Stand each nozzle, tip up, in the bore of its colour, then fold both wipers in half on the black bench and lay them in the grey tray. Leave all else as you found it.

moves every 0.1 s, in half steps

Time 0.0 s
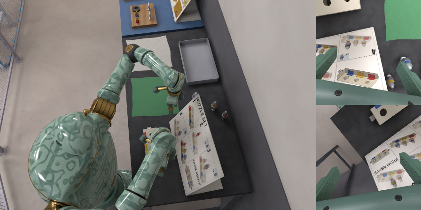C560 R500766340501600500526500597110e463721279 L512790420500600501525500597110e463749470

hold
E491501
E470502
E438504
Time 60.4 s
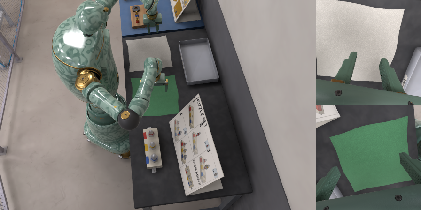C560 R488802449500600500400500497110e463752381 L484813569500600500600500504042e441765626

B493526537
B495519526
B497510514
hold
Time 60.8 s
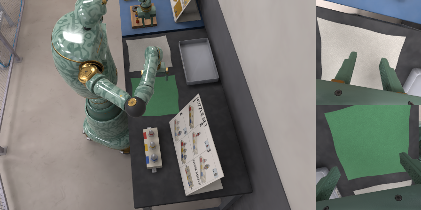C560 R489802466500600500401500488110e469752396 L475813585500600500599500512042e428765638

hold
hold
hold
hold
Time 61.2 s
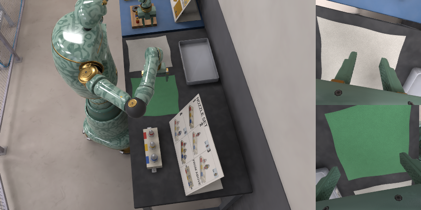C560 R489802465500600500401500488110e469752396 L475813585500600500599500512042e428765638

R502508514500500500460 L508508503
R511518529500500500460 L522520504
R518532554500500500460 L539540509500498500500
R524542573500498500464 L553552514
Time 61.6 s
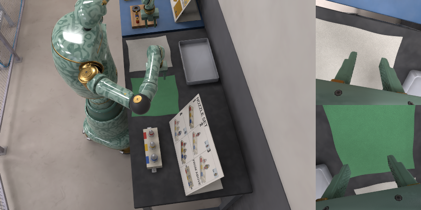C560 R491807473500600500401500488054e474753401 L481819586499600500599501513042e430768637

R526550586 L562562517
R528550590 L566566518500498498500
R528552592 L569568516
R528552592 L567566516498498498500
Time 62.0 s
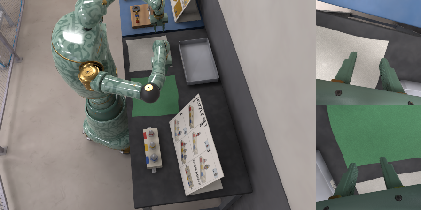C560 R498817492499600500401499488042e484759419 L494833590499600500599501513042e436775633

R528552592500498498500 L555562512
R528552590 L539556511500498498500
R528552592 L519548506
R528552592502498498500 L508536501
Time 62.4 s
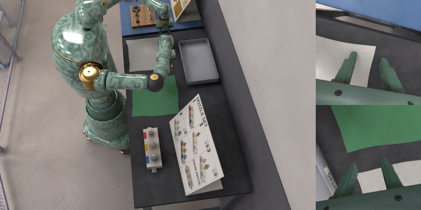C560 R504829511499600499401499487042e489767438 L501844592499600500599501515042e441782629

R528550590 L502518498
R528550588 L498506500500500498500
R525550577
R519550561
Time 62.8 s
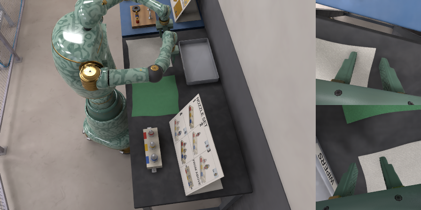C560 R509838527499600499401499486042e488775458 L501846592500600500599500515042e440783629

R512548536
R504542515 L500498498
R502524502
R500506500
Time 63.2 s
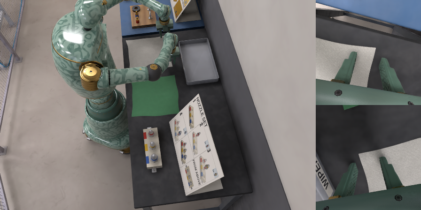C560 R510847531500600500401500486042e485781464 L501846591500600500599500514042e440783629

hold
hold
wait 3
R498498498
hold
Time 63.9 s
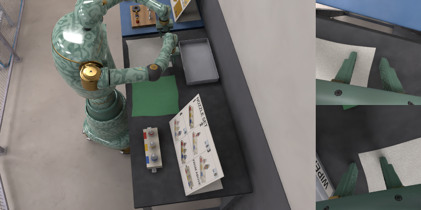C560 R510846531500600500401500486042e485781464 L501846591500600500599500514042e440783629

hold
hold
R500504500 L498504502
R502512500 L494510503
R502514498 L494514503
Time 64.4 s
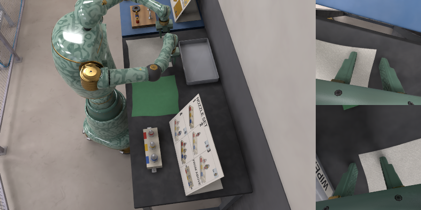C560 R510847531500600500401500486042e485781464 L501847592500600500599500514042e440783629

R500514498 L496510502
R502510498 L500508500
R502508498 L500506498
R502506498 L500506500
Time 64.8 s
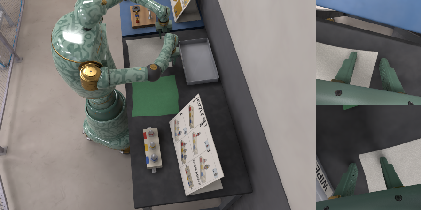C560 R510847531499600500401499486042e485781464 L500849592500600500599500514042e440784629

L500506500
R502504498
hold
R500504498500498498492 L498504500500500500491
R496504498 L496504498
R494504497500500498490 L494504499500500498489
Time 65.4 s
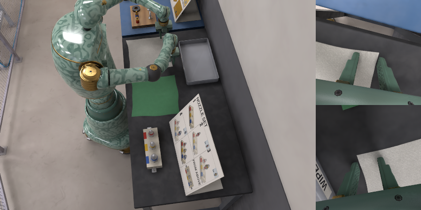C560 R510847531500600500401500485033e485781464 L500849592499600500599501514033e440784629

R494506497 L492504499
R494506497500500498490 L492504499500500498490
R490504497 L490504499500500500490
R492506497498500500492 L492504499500500500493
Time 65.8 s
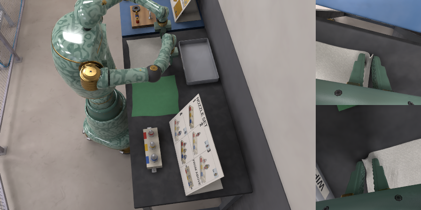C560 R508847531500600500401500486016e486781463 L498849591500600500599500514014e438784630

R490506497 L490506499
R490506497 L490506499500500500495
R488504497 L488504499
R488504499 L488504499
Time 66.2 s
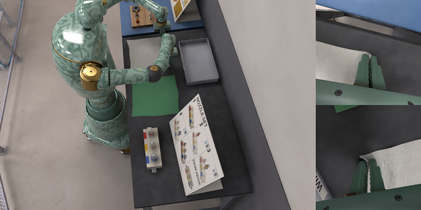C560 R507847530501600500401500486008e486781462 L497849591500600500599500514002e437784631

hold
hold
hold
R490488499500500500500 L492488501500500500500
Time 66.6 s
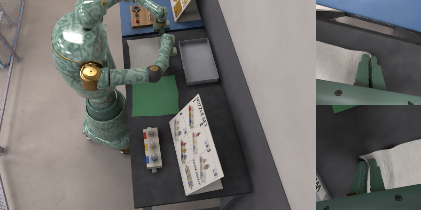C560 R507847530501600500401500486007e486781462 L496849591501600500599499514002e437784631

R486466498500500498500 L488466501500500498500
R482432498502500496494 L484432498500500496500
R480410498503500494500 L480410496501500494500
R484416498501500494500 L484416498501500494500
